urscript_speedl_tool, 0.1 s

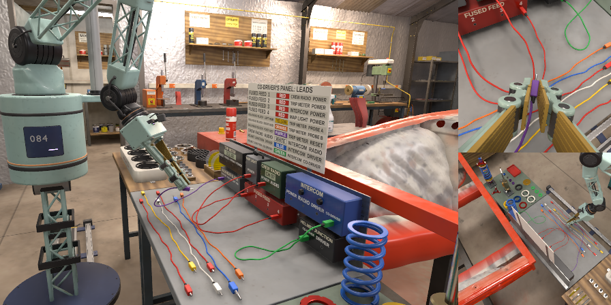R -150 330 992, 60 79 -15, -24 0 -97, 11. Camera 483, 0 23 97, 100 -1 0

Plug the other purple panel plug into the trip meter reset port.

speedl(in_tool([0.096, -0.213, 0.012, 0.23, 0.03, -0.34]), a=5)
rq_move(255)
